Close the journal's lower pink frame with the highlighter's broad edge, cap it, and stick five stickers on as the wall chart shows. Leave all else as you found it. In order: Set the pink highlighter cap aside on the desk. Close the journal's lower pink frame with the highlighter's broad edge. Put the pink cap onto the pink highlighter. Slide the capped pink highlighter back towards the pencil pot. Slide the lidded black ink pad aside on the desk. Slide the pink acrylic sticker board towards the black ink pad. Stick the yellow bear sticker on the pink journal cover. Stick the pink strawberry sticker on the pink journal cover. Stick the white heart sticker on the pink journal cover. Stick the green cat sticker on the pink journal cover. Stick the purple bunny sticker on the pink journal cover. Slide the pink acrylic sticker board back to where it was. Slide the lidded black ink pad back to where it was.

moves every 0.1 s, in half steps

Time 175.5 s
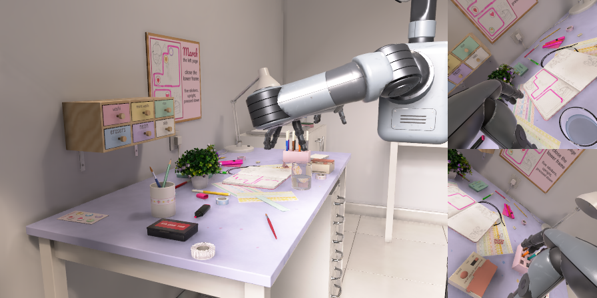C510 R615542655500600500415500552096t517487622i529606624m506607625r482607621e709530605 L554554568500600499586500449096t517513622i529394623m506393625r482393621e528516478

hold
Lm500502500
Lm500519499r501511501
Lm500544486r504542495
Li500501500m500554464r505562468
Lm500540458r503549449
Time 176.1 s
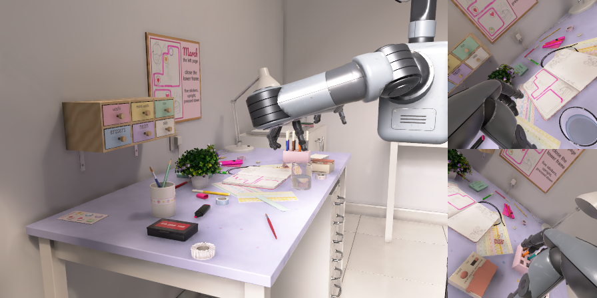C510 R615542655500600500415500552096t517487622i529606624m506607625r482607621e709530605 L554554568500600499586500449079t517513622i529395624m506439608r486439612e528516478

Lm500517471r501521455
Lm500504488
Lm500501494r500500493
Li500501501m500500495
L494502493t500494502i499511502
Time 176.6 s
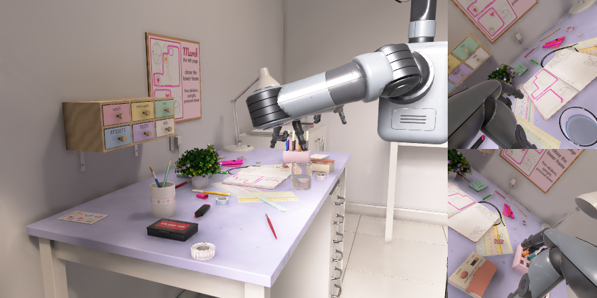C510 R615542655500600500415500552096t517487622i529606624m506607625r482607621e709530605 L554554568500600499586500449071t517513622i529395624m506456576r487460567e528516478

L482508485t500489502i499516500
L462516471t500488501i499513498
L441524457t500489499i499510492
L430528447t500490494i499511486
L423532442500498500500t500488487i500508489e507482407
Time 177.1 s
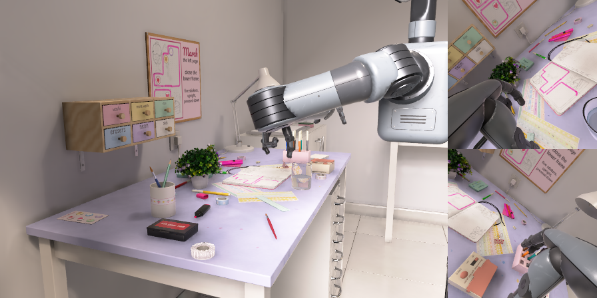C510 R615542655500600500415500552096t517487622i529606624m506607625r482607621e709530605 L542559559500600499586500449042t517496622i527418616m506456575r487460567e528515462

L417534446t500489485i500503493e510478414
L414534456t500493496i500502499r500500499e513480424
L411534465502498501500t500490501i499511495m500500497r500500497e514484443
L407536474t500501500i500501500m500501500r500500499
L404538484t501493495i500505498m500500499r500500499
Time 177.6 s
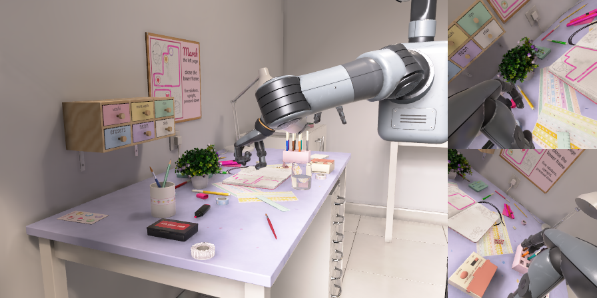C510 R615542655500600500415500552096t517487622i529606624m506607625r482607621e709530605 L518569547500600500587500450023t517481612i526428608m506456573r487460565e531511444

L403536492t500504496i501494501m500500502r500500502
L403534503500498500500m500500501
L405534514r500500501
L407532521e491514537
L413530523e489510541
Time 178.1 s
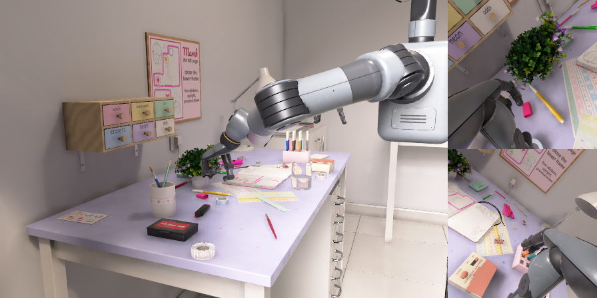C510 R615542655500600500415500552096t517487622i529606624m506607625r482607621e709530605 L492579548501600499587499451029t517485608i527422609m506456575r487460567e531513448

L429524519501498503500e491508537
L452516514e497512526
L473508509e498508516
hold
hold
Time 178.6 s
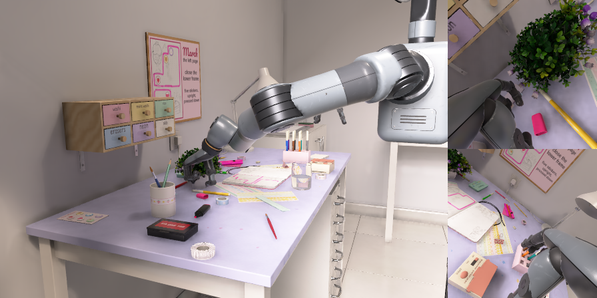C510 R615542655500600500415500552096t517487622i529606624m506607625r482607621e709530605 L480583551500600500588500452029t517485608i527422609m506456575r487460567e529515455

hold
hold
L501510503
L502522505
L502536507
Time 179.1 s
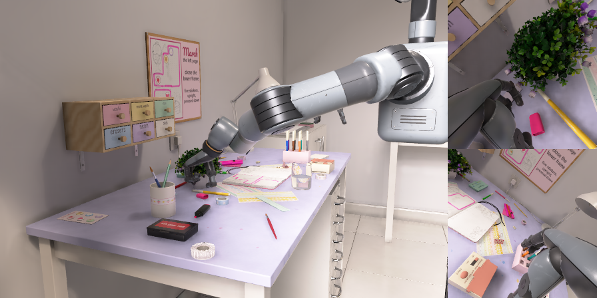C510 R615542655500600500415500552096t517487622i529606624m506607625r482607621e709530605 L480585552500600500588500452029t517485608i527422609m506456575r487460567e529516455

L502546507
L504546506
L503536503
L500522500
L500514500
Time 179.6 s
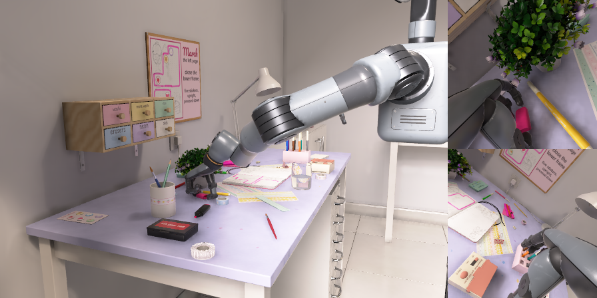C510 R615542655500600500415500552096t517487622i529606624m506607625r482607621e709530605 L480595553500600500588500452029t517485608i527422609m506456575r487460567e531521458

hold
hold
hold
L501506498
L501502498t500497500i500503500
Lt500495500i499505500
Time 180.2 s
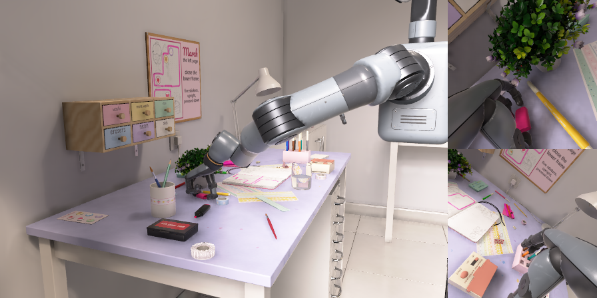C510 R615542655500600500415500552096t517487622i529606624m506607625r482607621e709530605 L480595553500600500588500452029t517485608i527423609m506456575r487460567e531522458

hold
L498500499t500496500i499505500
Lt500497500i500505500
L500500500i500505500
Lt500498500i500505500
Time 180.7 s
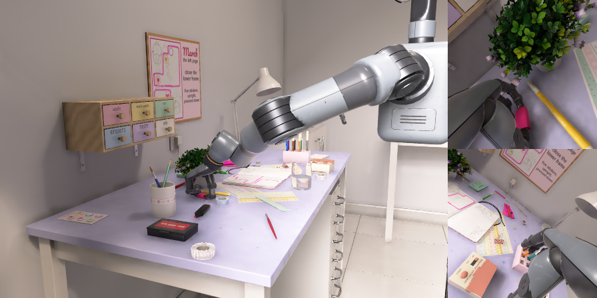C510 R615542655500600500415500552096t517487622i529606624m506607625r482607621e709530605 L480595553500600500588500452019t517479608i526431609m506456575r487460567e531522458

Lt500502500i500501500
Lt501499499i500502499m500500499r500500499
Lt501495499i500505498m500500497r500500497
L500498500t501493498i500506497
L500486500m500500497r500500497
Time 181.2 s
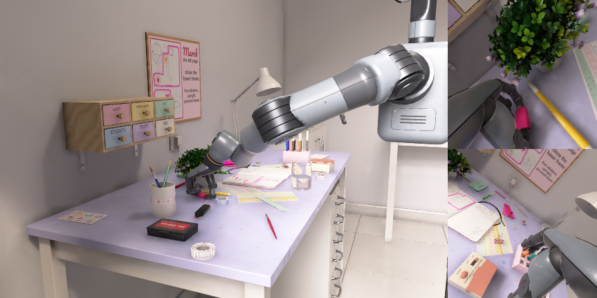C510 R615542655500600500415500552096t517487622i529606624m506607625r482607621e709530605 L480595553500600500588500452017t517478608i526432608m506456572r487460564e531522458

L498474499t501492498i500508498m500500497r500500497
L500468500m500500497r500500497
L500470500m500500497r500500497e495482496
L500482500e496486499
Lm500500497r500499497e497492501
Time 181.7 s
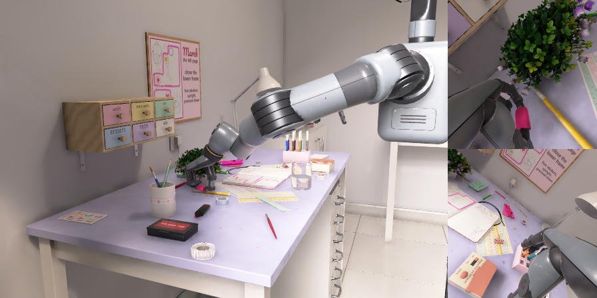C510 R615542655500600500415500552096t517487622i529606624m506607625r482607621e709530605 L480588553500600500588500452016t517477608i526433609m506456568r487460560e530518457

hold
Lm500500497r500499498
L499498497
L501490492500496500500
L504480482501494498500m500499499r500499499
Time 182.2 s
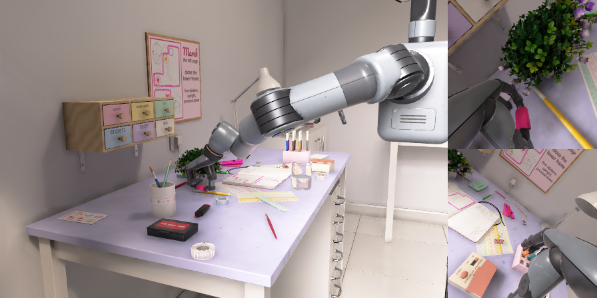C510 R615542655500600500415500552096t517487622i529606624m506607625r482607621e709530605 L480587552500600500588500453016t517477608i526433609m506456564r487458557e530517456

L510476461501488498500
L516476440500482500500
L521482420500478500500
L525494409500474500500
L527500403498470499500
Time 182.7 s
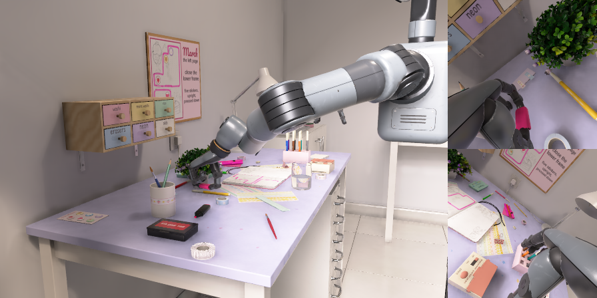C510 R615542655500600500415500552096t517487622i529606624m506607625r482607621e709530605 L485582535500600501595501469017t517477608i526433609m506455564r486457556e533513441

L528500401499470497500e526470435
L526500401501470498500e530466436
L526502401498470499500e534464438
L526500401498470499500e536462443
L526500401499470497500e536454449
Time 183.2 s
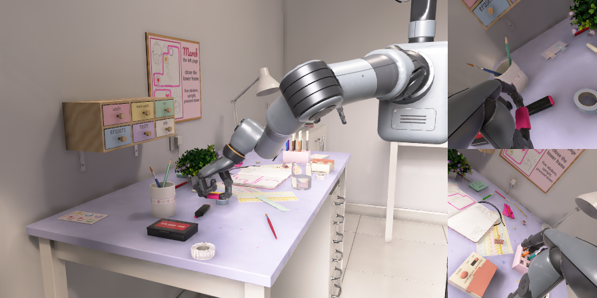C510 R615542655500600500415500552096t517487622i529606624m506607625r482607621e709530605 L493582508500600500600500497017t517477608i526433609m506455564r486457556e542504424

L528502401499470497500
L527502403500472500500
L525506409500474500500
L521510420498476499500
L514512443498482499500
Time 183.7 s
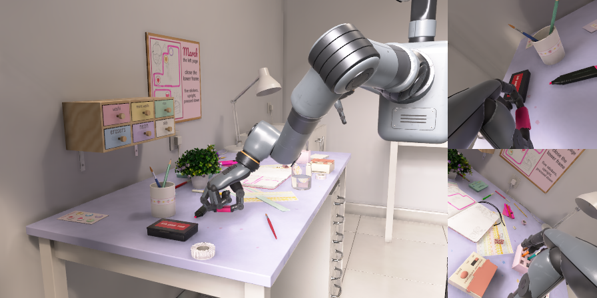C510 R615542655500600500415500552096t517487622i529606624m506607625r482607621e709530605 L500583483500600501597500523017t517477608i526433609m506455564r486457556e552491414

L510514467499490497500
L503520486
L501530496
L500538500500500500500
L500540500
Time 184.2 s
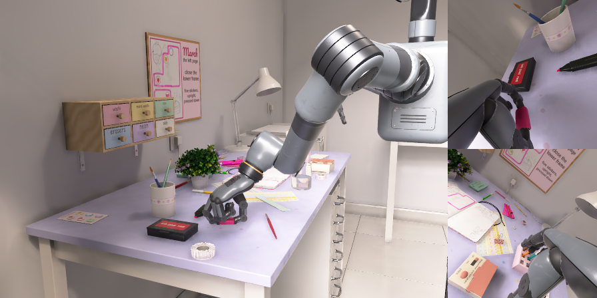C510 R615542655500600500415500552096t517487622i529606624m506607625r482607621e709530605 L501590478501600500596499527017t517477608i526433609m506455564r486457556e553493413

L501530503
L500518500
L500508500
hold
hold
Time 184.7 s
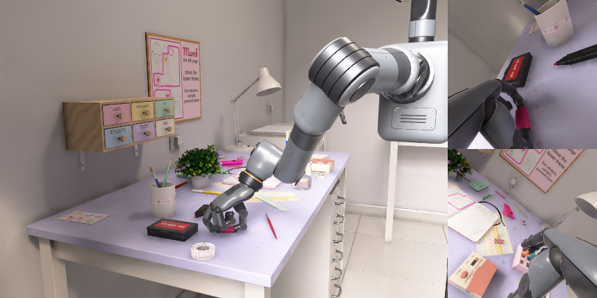C510 R615542655500600500415500552096t517487622i529606624m506607625r482607621e709530605 L501595479501600500596499527017t517477608i526433609m506455564r486457556e552497414

hold
Lt501496499i500504499
Lt500501500i500501500
Li500499500
Lt500502500i500499500
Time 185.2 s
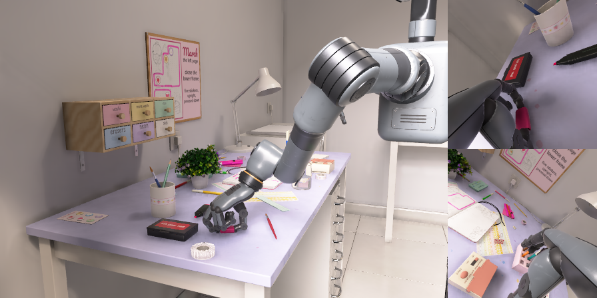C510 R615542655500600500415500552096t517487622i529606624m506607625r482607621e709530605 L501595479501600500596499527018t517478608i526431609m506455564r486457556e552497414

Lt500502500i500498500
Lt500503500i500497500
Lt500508501i501490500m500501504r500501504
Lt501509501i501489500m500501507r500502506
Lt501508500i501491499m500501507r500502507
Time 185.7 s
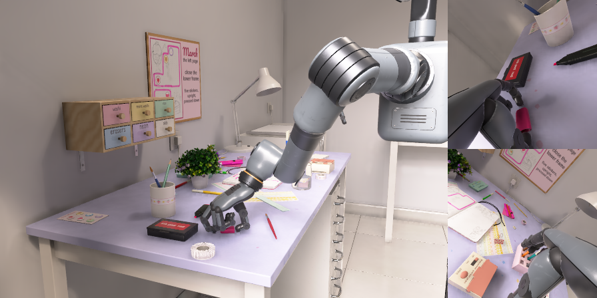C510 R615542655500600500415500552096t517487622i529606624m506607625r482607621e709530605 L501594479501600500596499527031t517486608i527421609m506456569r487459561e552497414

Li501495500m500500506r500501505
Li500499500m500500504r500500504
Li500503501
L500498500t500501499
L501488498i500503500m500500501r500500501
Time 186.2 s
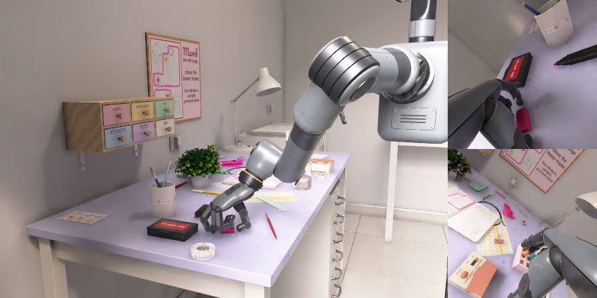C510 R615542655500600500415500552096t517487622i529606624m506607625r482607621e709530605 L501594479501600500596499527033t517488609i527421609m506457574r487460566e552497414

L498472499t500498499
L494454498t500497499
L491438495
L485428488
L476426478500504500500
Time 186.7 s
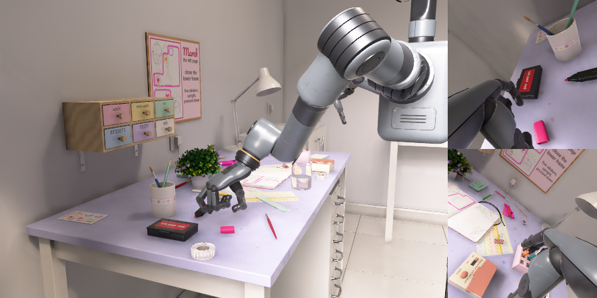C510 R615542655500600500415500552096t517487622i529606624m506607625r482607621e709530605 L499579477500600500596499527029t518485608i527422609m506457575r487460567e555486412

L471432468500512500500
L467440462500520500500
L463450455500528500500
L463458450500532500500
L464460448500534500500e542454501
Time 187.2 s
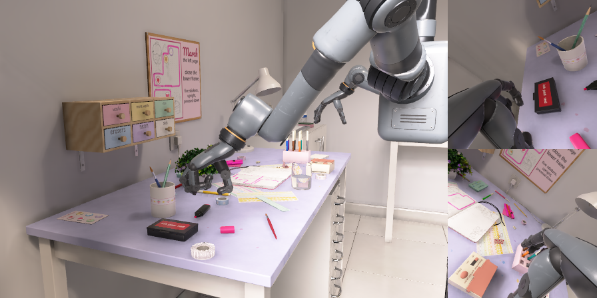C510 R615542655500600500415500552096t517487622i529606624m506607625r482607621e709530605 L490564465501600500600499503029t518485608i527422609m506457575r487460567e566467412

L464460448500534500500
L464460448500532500500
L465464451500532500500
L466466453500530500500
L467468456499526502500
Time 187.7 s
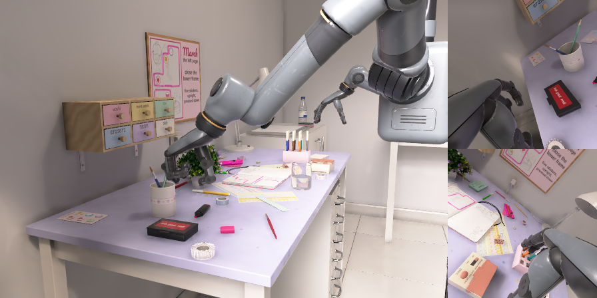C510 R615542655500600500415500552096t517487622i529606624m506607625r482607621e709530605 L480554451501600500596499474029t518485608i527422609m506457575r487460567e573458414

L470468459499524502500e502490507
L473470462497524501500e503512491
L474472465500524500500e501528479
L474472461500526500500
L473472462498528499500
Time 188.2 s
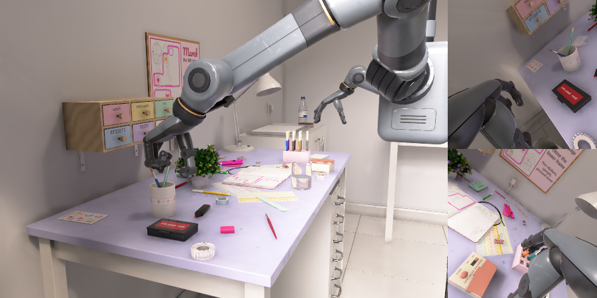C510 R615542655500600500415500552096t517487622i529606624m506607625r482607621e709530605 L473546441499600500588501452029t518485608i527422609m506457575r487460567e573461412

L479478471498522499500
L485484482500514500500
L495492492500508500500
hold
L501500498
hold
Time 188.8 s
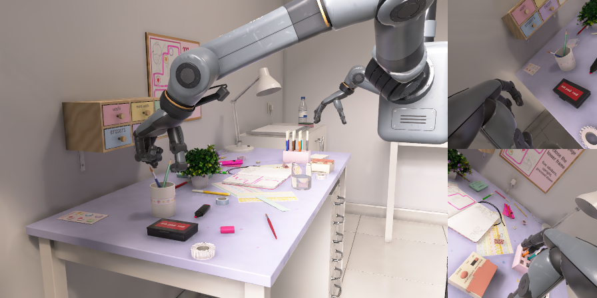C510 R615542655500600500415500552096t517487622i529606624m506607625r482607621e709530605 L470543437499600500583501444029t518485608i527422609m506457575r487460567e571465411

hold
R498500499
R494504500497500501500
R485506501494502504500e488514504
R476510502493502506500e478524507
R470514502491502507500e471528509
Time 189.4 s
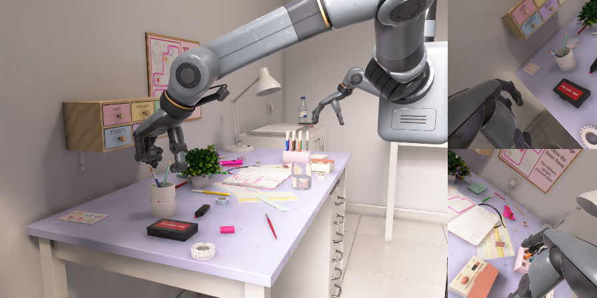C510 R612544655498600497415500553096t517487622i529606624m506607625r482607621e706533606 L470543437499600500583501444029t518485608i527422609m506457575r487460567e571465411

R460518498488502509500e464530510
R448520496486502510500e457534512
R435522491483502511500e446536514
R422524486481502512500e437540515
R408524477479500511500e426540515
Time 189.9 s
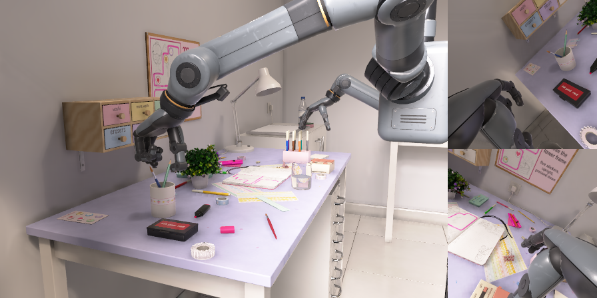C510 R596550653489598482416500554096t517487622i529606623m506607625r482607621e693542610 L470543437499600500583501444029t518485608i527422609m506457575r487460567e571465411

R393524465477498511500e415538516
R379522451475498510500e405534516
R366518436474496507500e395530513
R355512419473492505500e385522511
R349504400475490504500e378512506
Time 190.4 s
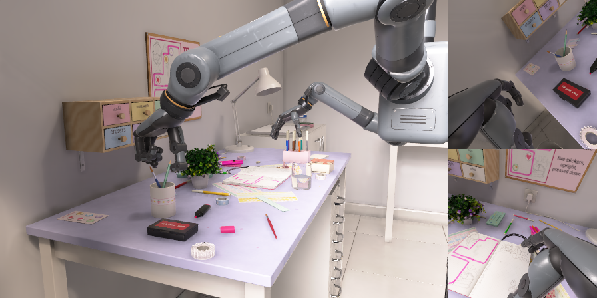C510 R561555636484589458414508550096t517487622i529606623m506607625r482607621e665550614 L470543438499600500583501444029t518485608i527422609m506457575r487460567e571465411

R349496383478488501500
R353486367484486496500
R361478351489484494500
R374474343496484492500e374466484
R389472338505484493500e381454482
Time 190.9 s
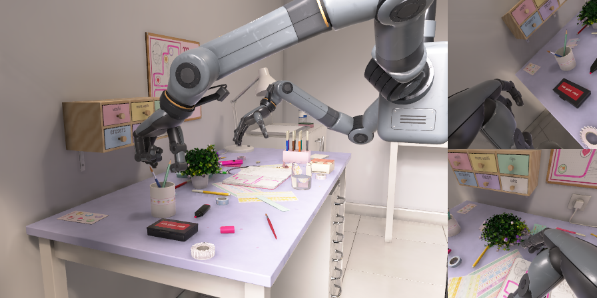C510 R523551598496583445408519535096t517487622i529606623m506607625r482607621e629546612 L470543437499600500583501444029t518485608i527422609m506457575r487460567e571465411

R406470338511484493500e388448474
R422472341515486493500e395442466
R437476351519488494500e405438463
R450480364524490498500e417436459
R461482379528494500500e427436456
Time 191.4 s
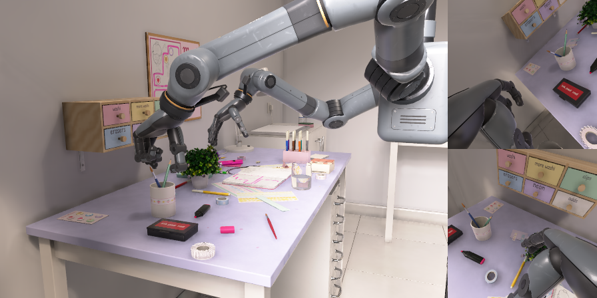C510 R503544557509591459406521526096t517487622i529606623m506607625r482607621e601529603 L470543437499600500583501444029t518485608i527422609m506457575r487460567e571465411

R471486393529496502500e437436456
R477490411528498504500e448440455
R480490427528498506500e458444457
R483490441525498507500e467450462
R487492455523500508500e474458467
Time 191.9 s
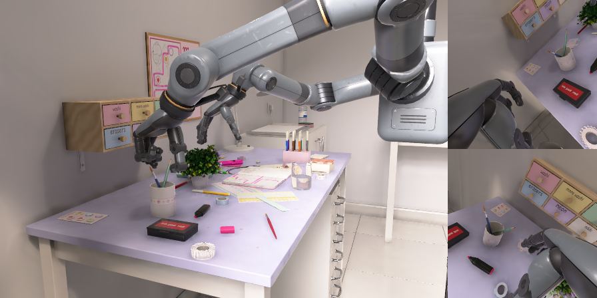C510 R497542535506599485404510528096t517487622i529606623m506607625r482607621e588513590 L470543437499600500583501444029t518485608i527422609m506457575r487460567e571465411

R490492464521502508500e479462469
R491492473516500508500e486472476
R494494481512500507500e490480481
R497496490507500505500e493488489
R498498495504500501500
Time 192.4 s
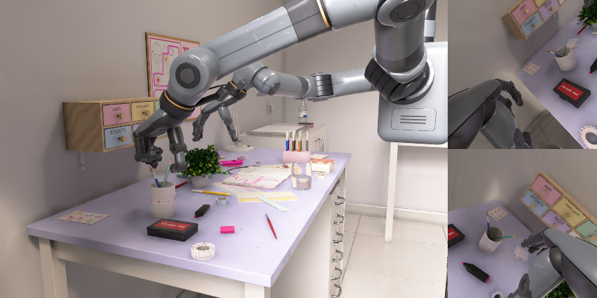C510 R494540528500600499404500529096t517487622i529606623m506607625r482607621e584506584 L470543437499600500583501444029t518485608i527422609m506457575r487460567e571465411

hold
hold
hold
R501502503 L500502500
R501512503e501514503 L500514500e500514500
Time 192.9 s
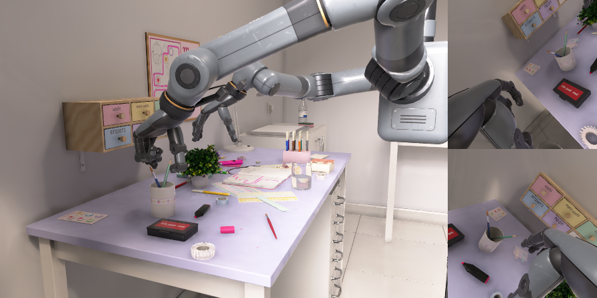C510 R494540528500600500404500529096t517487622i529606623m506607625r482607621e584506584 L470544437499600500583501444029t518485608i527422609m506457575r487460567e571465411

R500528500e500530500 L502530501e500532500
R500544500e500542500 L500542500e500542500
R500552500e502546501 L498550499e497544501
R500550500e502546501 L500550500e497544501
R500544500e500544500 L501544503e500544500
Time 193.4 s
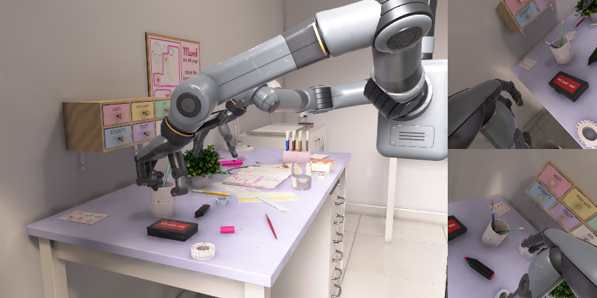C510 R494553528500600500404500529096t517487622i529606623m506607625r482607621e584516584 L470556437500600500583501444029t518485608i527422609m506457575r487460567e571475411

R500544500e500544500 L501542503e500544500
R500544500e500546500 L500544500e500544500
R500542500e500544500 L500542500e500544500
R500536500e500540500 L500536500e503544499
R502526501e499532502 L500524500e503538499
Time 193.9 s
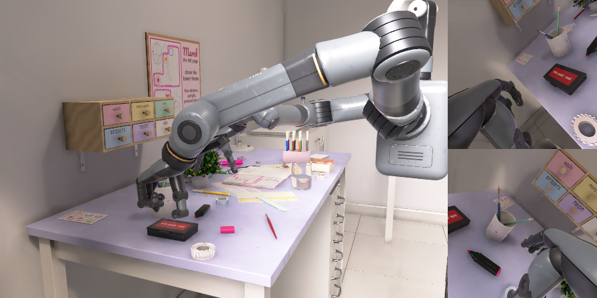C510 R494564528500600500404500529096t517487622i529606623m506607625r482607621e584528584 L470567438499600500583501444029t518485608i527422609m506457575r487460567e571487411

Re498516499 L502510501
hold
hold
hold
hold
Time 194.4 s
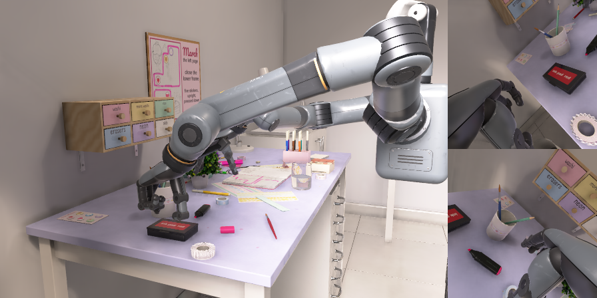C510 R494565528500600500404500529096t517487622i529606623m506607625r482607621e584530584 L470568438499600500583501444029t518485608i527422609m506457575r487460567e571490411

L500502500
Rr500499500
Rr502480501
R500500500r504449488
Rr505439458
Rr503460449
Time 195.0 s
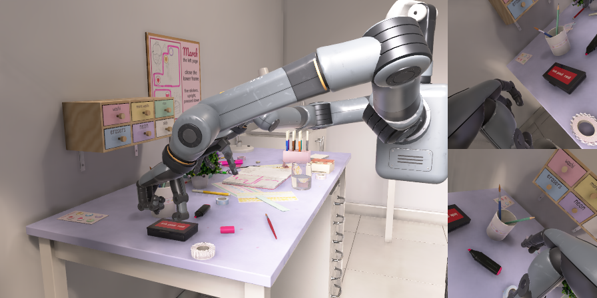C510 R494565528500600500404500529096t517487622i529606623m506607625r487553605e584530584 L470568438499600500583501444029t518485608i527422609m506457575r487460567e571490411

Rr500487463
hold
Rr500500495
R498504499t500503501i500498501m500497500
R484526492t500508502i499492501m500492500
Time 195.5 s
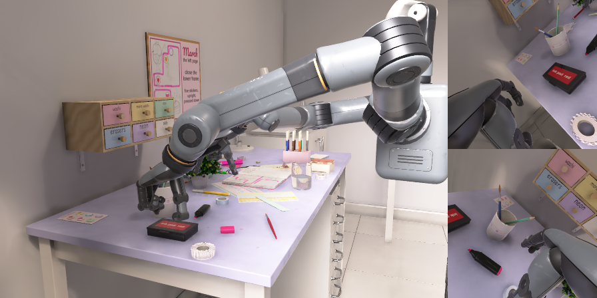C510 R494565528500600500404500529096t517488622i529606624m506606625r487540568e584530584 L470568438499600500583501444029t518485608i527422609m506457575r487460567e571490411

R469550485499498502500t500512502i499489501m500488500
R463562480t500511501i499488500m500488500e492508459
R464560482t500511500i499489500m500488500e491492460
R476536489t500509499i499488500m500488500
Rt500510500i499488500m500488500
